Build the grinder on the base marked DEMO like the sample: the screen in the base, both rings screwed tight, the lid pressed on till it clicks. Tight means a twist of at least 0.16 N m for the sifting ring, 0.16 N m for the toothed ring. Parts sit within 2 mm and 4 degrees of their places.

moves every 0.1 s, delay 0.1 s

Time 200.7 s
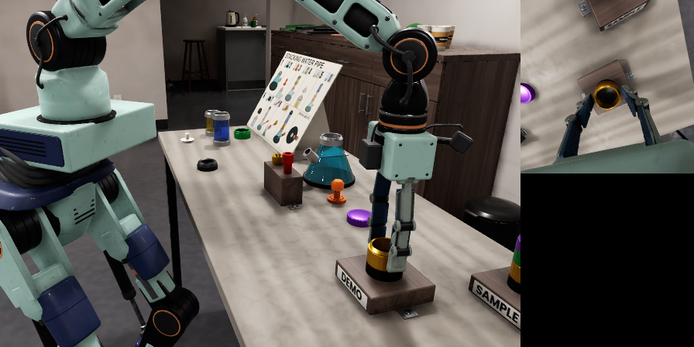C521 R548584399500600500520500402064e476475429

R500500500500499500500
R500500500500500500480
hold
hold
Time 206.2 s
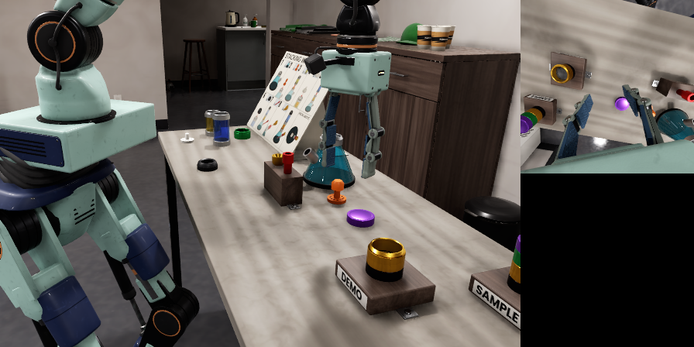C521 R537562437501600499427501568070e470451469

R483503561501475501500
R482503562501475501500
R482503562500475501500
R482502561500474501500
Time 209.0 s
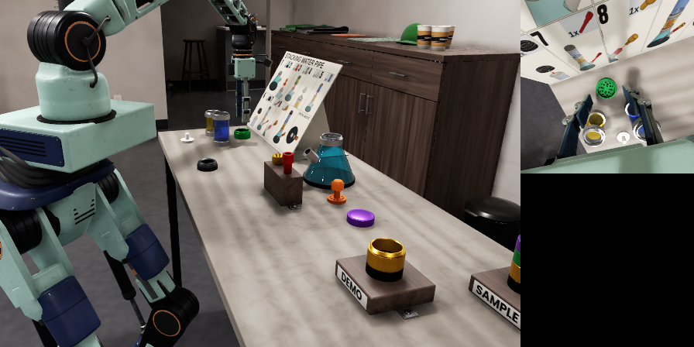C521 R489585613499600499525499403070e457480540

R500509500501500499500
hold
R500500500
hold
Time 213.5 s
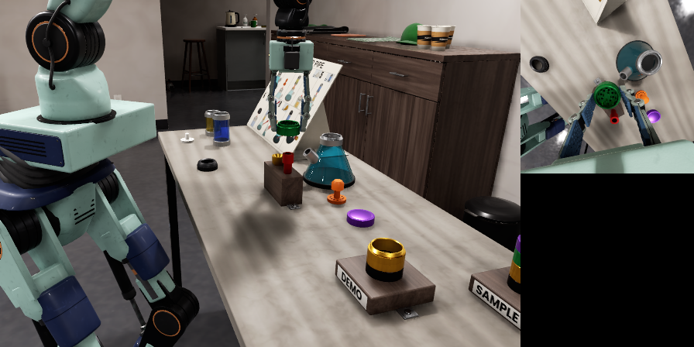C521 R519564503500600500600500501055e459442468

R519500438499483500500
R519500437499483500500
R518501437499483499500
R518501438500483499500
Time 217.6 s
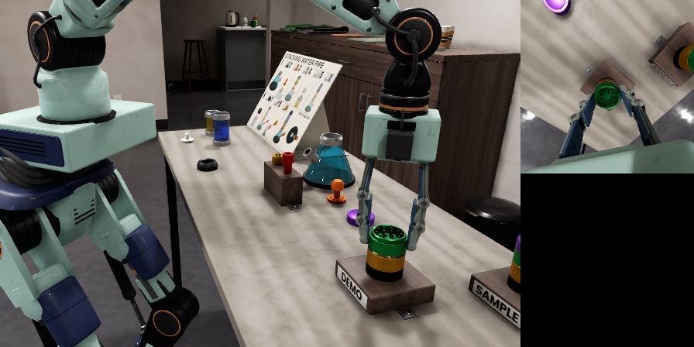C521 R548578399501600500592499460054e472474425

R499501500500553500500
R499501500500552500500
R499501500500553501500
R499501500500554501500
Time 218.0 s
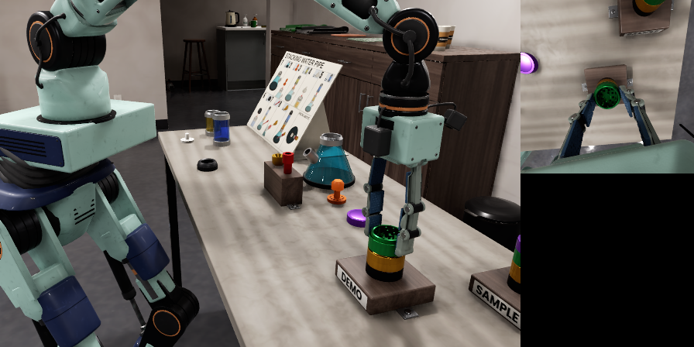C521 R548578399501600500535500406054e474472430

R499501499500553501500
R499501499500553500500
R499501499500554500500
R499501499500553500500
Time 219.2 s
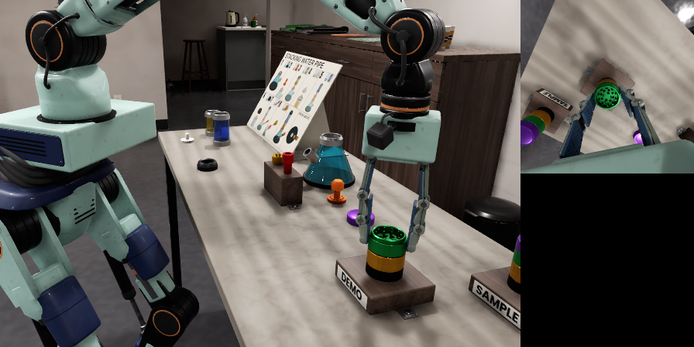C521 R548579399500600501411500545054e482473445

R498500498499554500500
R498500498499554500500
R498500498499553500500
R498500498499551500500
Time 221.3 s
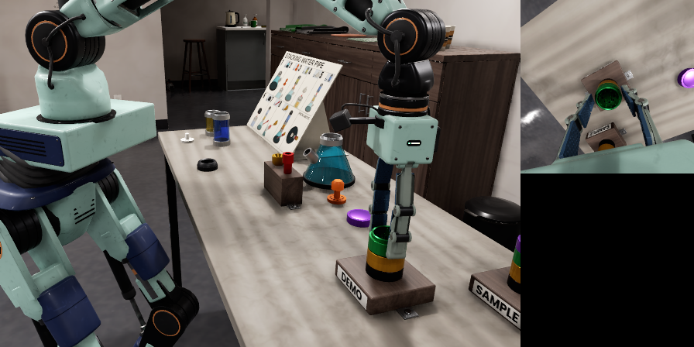C521 R548579399500600500482500598064e486475451

R500500500501447500500
R499500500500448500500
R500500500500448500500
R500500500500446500500
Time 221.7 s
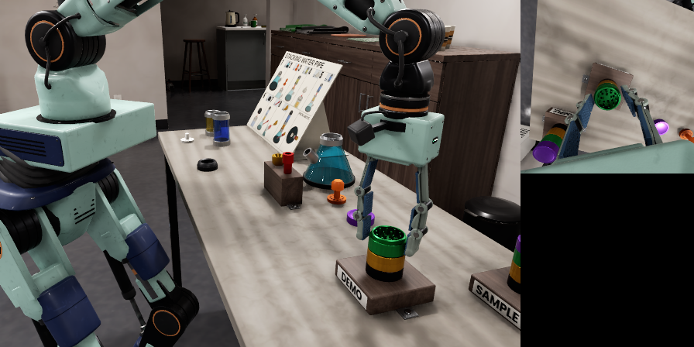C521 R548579399500600500418500557064e483473446

R500500500501446501500
R500500501501447501500
R500500500500448500500
R500500500500447500500
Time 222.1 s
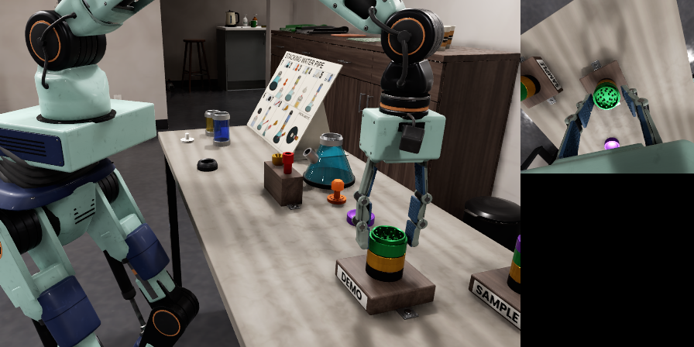C521 R548579399500600500402500480064e480472441

R500500500500447500500
R501501500500447500500
R500500500501448500500
R500500500501448501500
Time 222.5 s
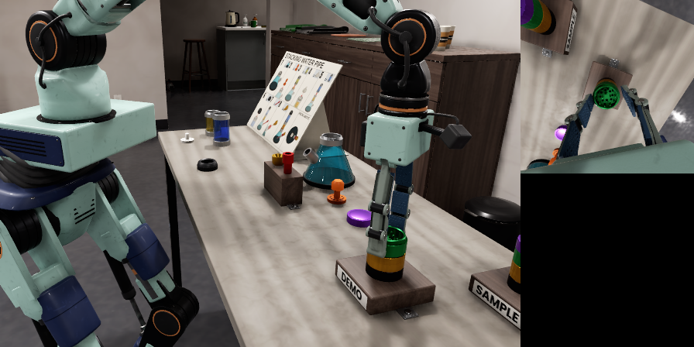C521 R548579399500600500446500416064e478472436

R500500500500448500500
R500501501500450500500
R500500500500469500500
hold
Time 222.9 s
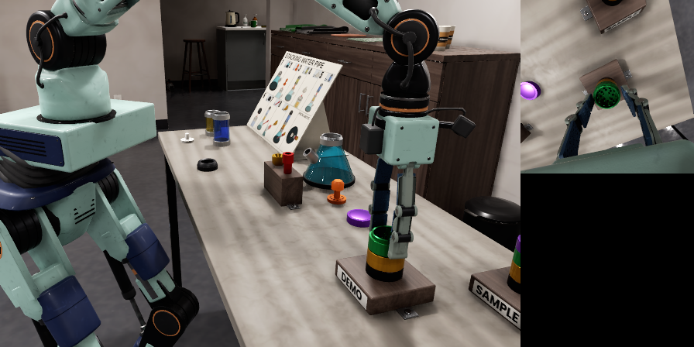C521 R548579399500600500520500402064e475472431

hold
R500500500500501500480
hold
R500500500500500500500
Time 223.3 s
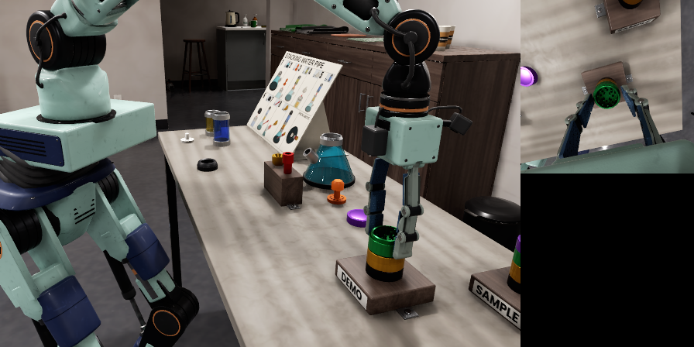C521 R548579399500600500529500404063e475473430

hold
hold
hold
R500500500500502500500
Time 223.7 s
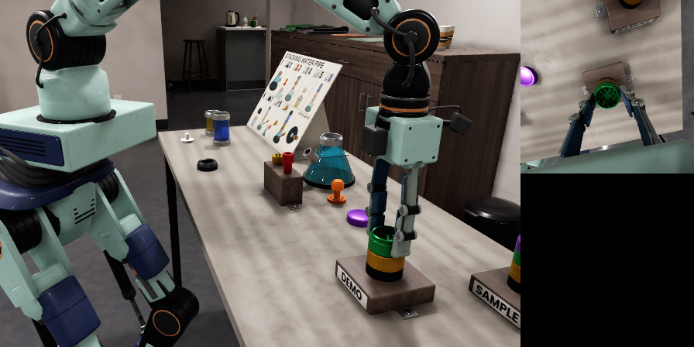C521 R548579399500600500529500404055e475473430

R500500500500512500500
R500500500500524500500
R500500500500537500500
R500500499500547500500
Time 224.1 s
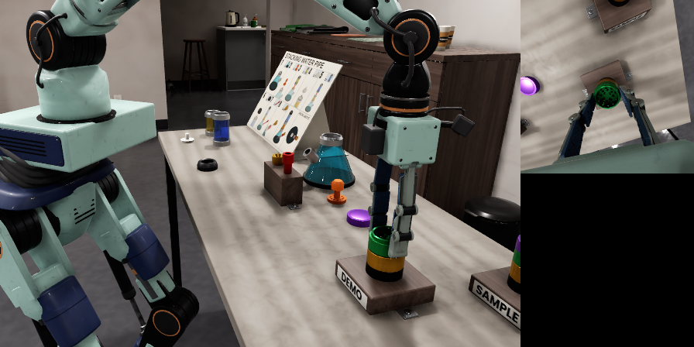C521 R548579399500600500512500401055e475472431

R500500499499551500500
R499500499499553500500
R499500499500553500500
R499500499499553500500
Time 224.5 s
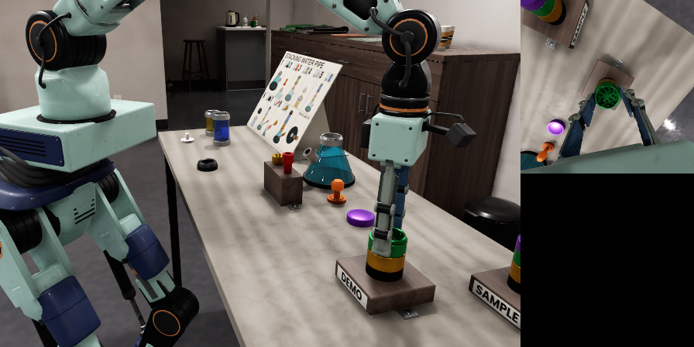C521 R548579399500600500441501419054e478472436

R499500498499553500500
R499500498499553500500
R499500498499552500500
R499500498499553500500
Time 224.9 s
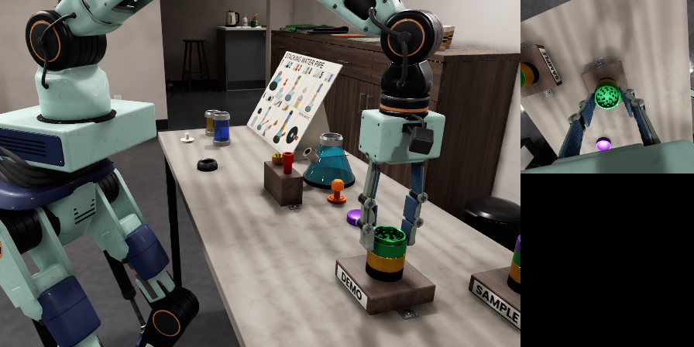C521 R548579400500600500401500485054e481472442

R498500498499554500500
R498500498499553500500
R498500498499553500500
R498500498499552500500
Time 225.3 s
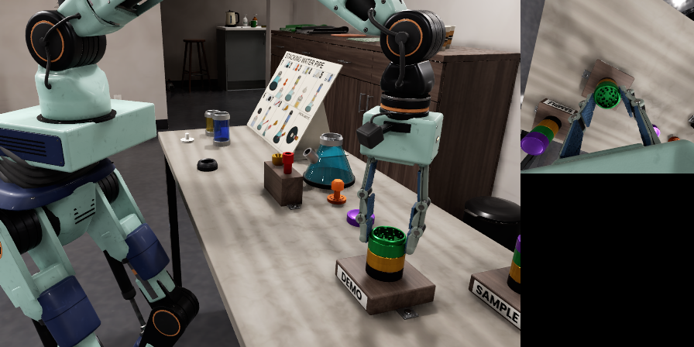C521 R548579400500600501420500560054e484474447

R498499498499545500500
R498499498499538500500
R497499498499530500500
R497499498499523500500
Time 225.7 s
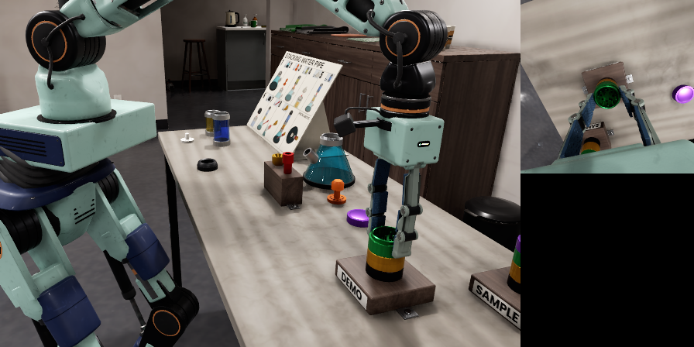C521 R548579400501600501475499597054e486475451

R497499498499517501500
R497499498499512501500
hold
hold
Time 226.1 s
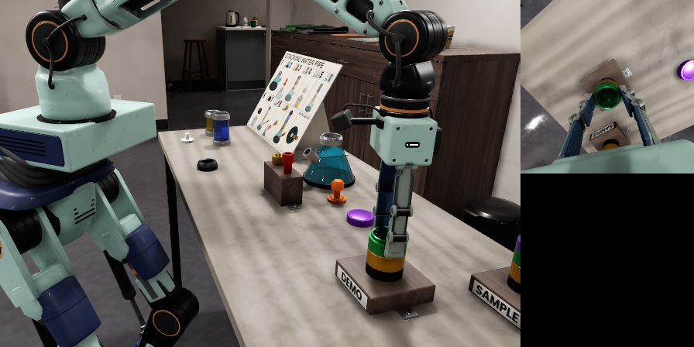C521 R548579399500600501502499600055e487476452

hold
R499499498499507500500
R499499498499514500500
R499499498499517500500
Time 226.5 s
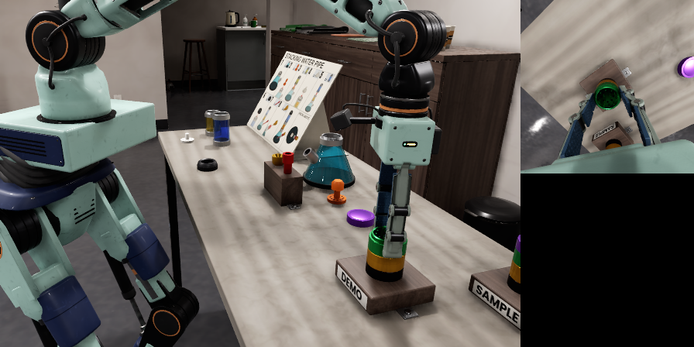C521 R548579400500600501507499600054e487476453

R499499498499516500500
R499499498499510500500
R500500500500497500500
hold
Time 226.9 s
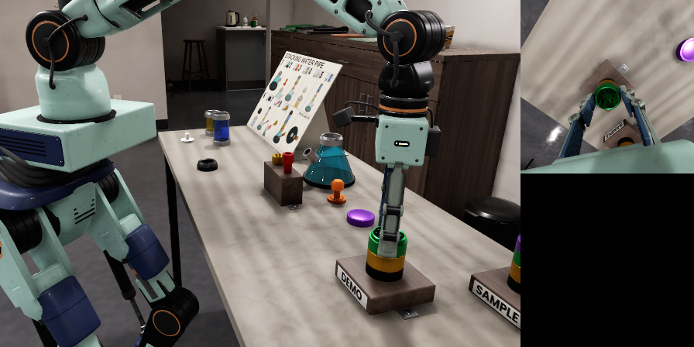C521 R548579400500600500525499597055e487476454

hold
hold
hold
R500500500500501500500
R500500500500504500500
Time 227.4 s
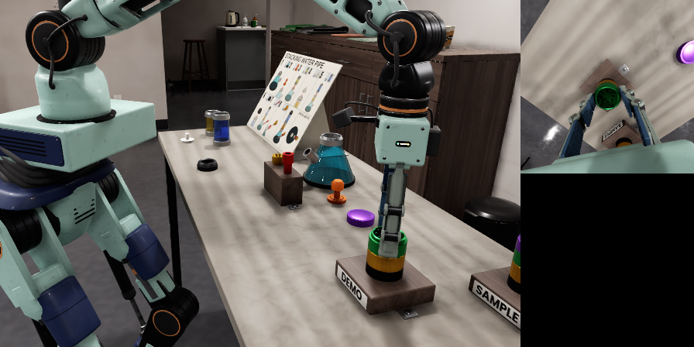C521 R548579400500600501522499598054e487476453

R500500500500504500500
hold
hold
R500500500500502500516
hold
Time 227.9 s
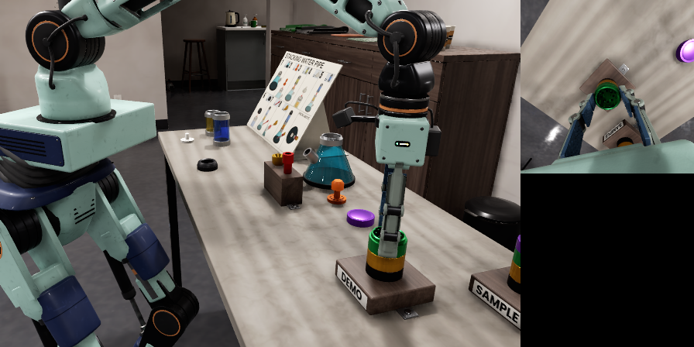C521 R548579400500600501523499597054e487476454

hold
hold
R500500500500501500500
R500500500
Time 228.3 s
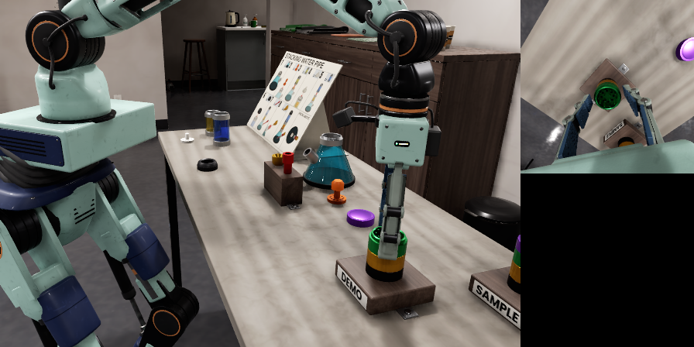C521 R548579400501600501525499597070e487476454

hold
hold
R500493500500496500500
R500484500500490500500
R500470501500480500500
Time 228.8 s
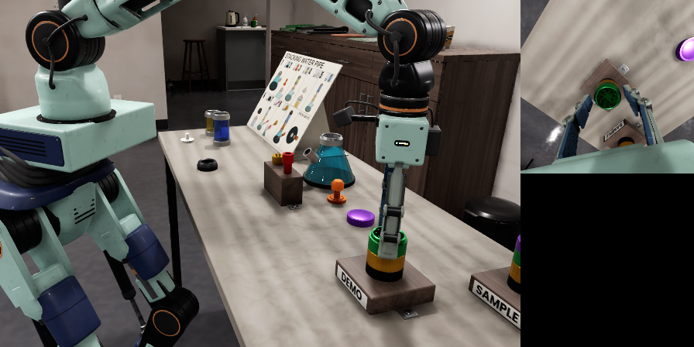C521 R548578400500600501523499597070e487476454

R501460506500472500500
R502465523500468501500
R502481542500468501500
R503504555500467501500
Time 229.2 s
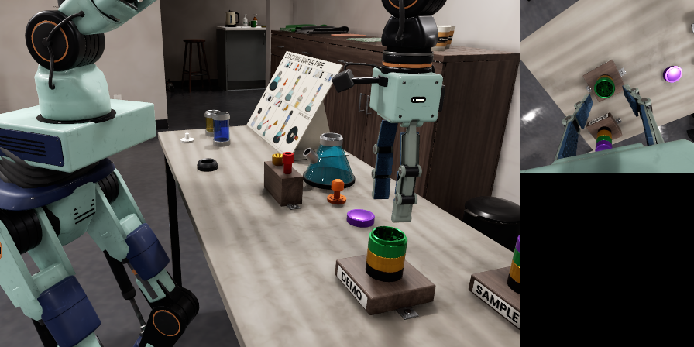C521 R548564403501600500486500599070e482468455

R503521556500468500500
R503530556500468501500
R503530556500468501500
R503530558500468500500
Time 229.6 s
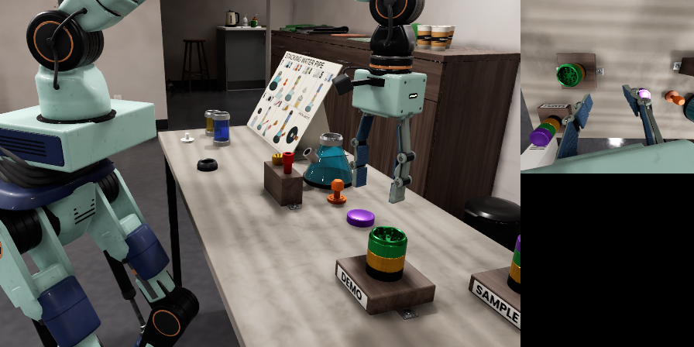C521 R550570427500600500441500580070e481463466

R503530555500470500500
R502530549501477500500
R502530540501486500500
R501523523500494500500
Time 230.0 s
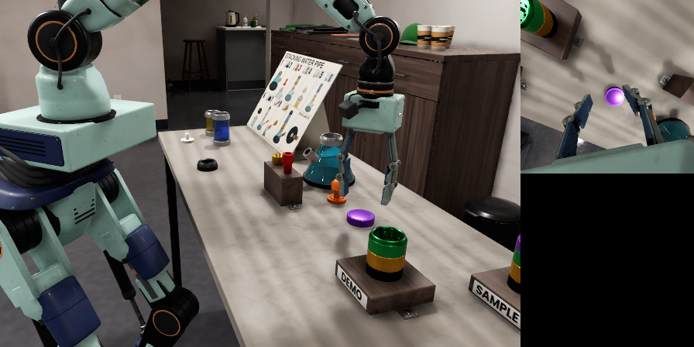C521 R551584451500600500412500548070e483465474

R500516510500498500500
R500508503
R500503501
hold
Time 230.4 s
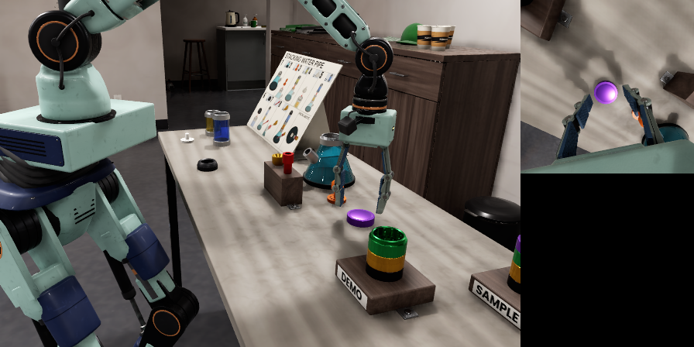C521 R552591457500600500410500543070e485469477

hold
R502505499500500500496
R503510499
R503513500
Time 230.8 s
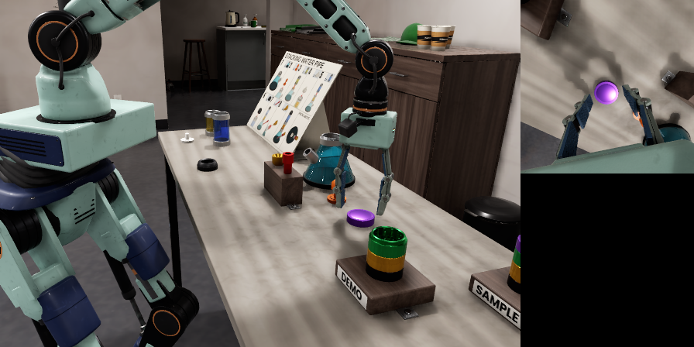C521 R552593457500600500410500543067e485469476

R501512500501500499500
R500508500
hold
hold
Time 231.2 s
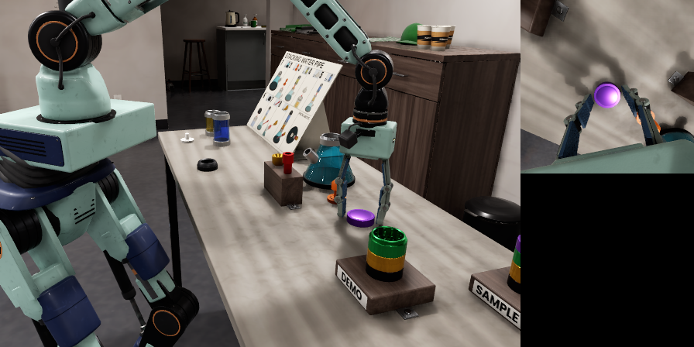C521 R553597457500600501410500543066e487472476

R500500500500500500478
hold
hold
hold
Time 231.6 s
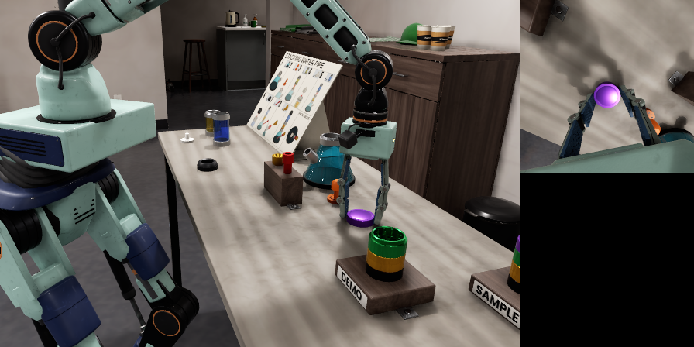C521 R553597457500600501410500543055e487472476

hold
hold
hold
hold
R500494500
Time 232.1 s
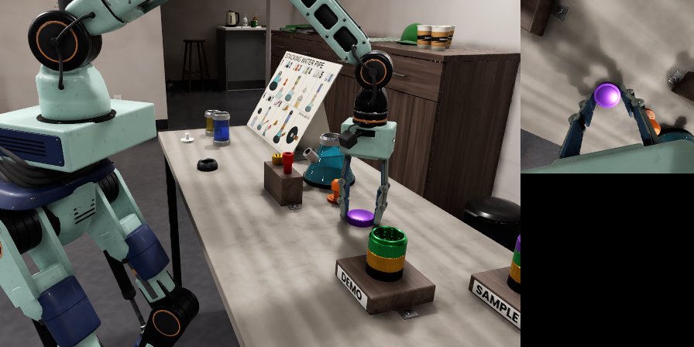C521 R553597457501600501410500543055e487472476

R500486499
R500472496
R500462490
R499460477
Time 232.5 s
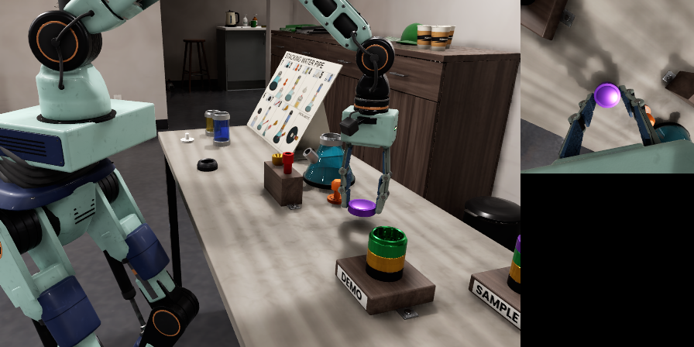C521 R553588456501600501410500543055e485468476

R498463463
R497472452500500501500
R497479446
R497484444
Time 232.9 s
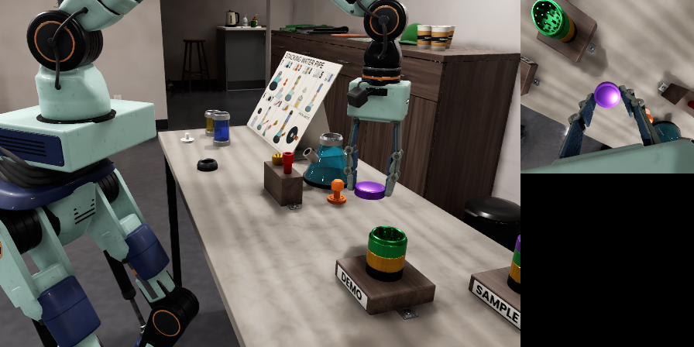C521 R551574439500600500410500543055e480462469

R497484444
R497485445
R497486445
R497490450
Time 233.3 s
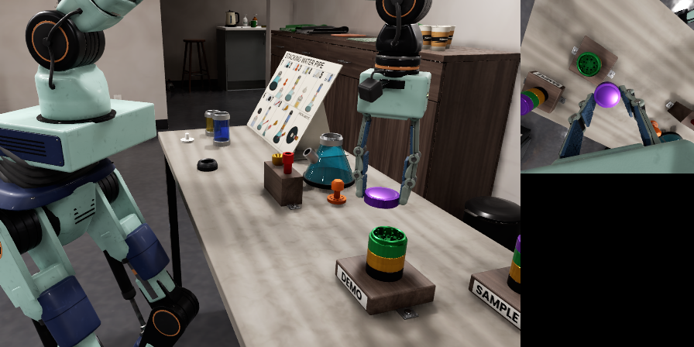C521 R550567415500600501410500543055e480463457

R497495456
R498504472
R499509487
R501507497
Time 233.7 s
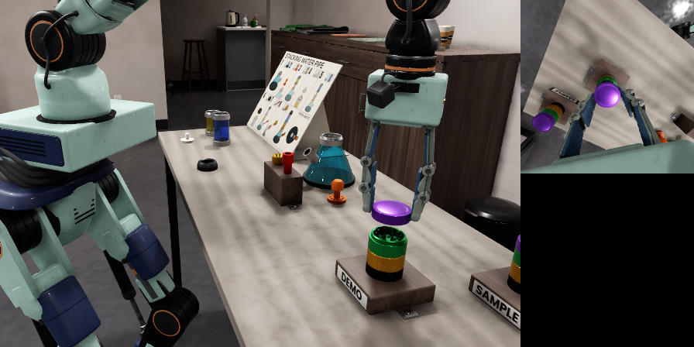C521 R548567399500600501410500543055e480468447

hold
hold
hold
R499504501
R498509501
